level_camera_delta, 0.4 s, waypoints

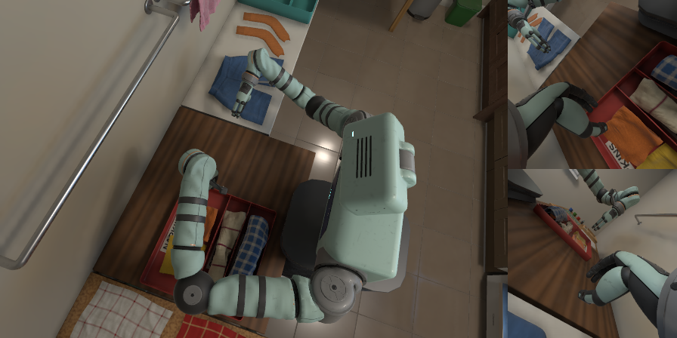R 20 925 603, -20 92 -33, -43 -39 -82, 25, tips 13 20 104, 17 58 105, 3 58 106. L -71 858 268, -14 89 -43, -27 -46 -85, 31, tips 12 -18 104, 18 -61 105, 3 -61 105. Base. Camera 1024, 8 92 37, 100 -8 0

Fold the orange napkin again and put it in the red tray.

R511474498504505497548t500473500i500527500m500526500 L506486497506501498548t500527500i500475500m500474500 B500500500
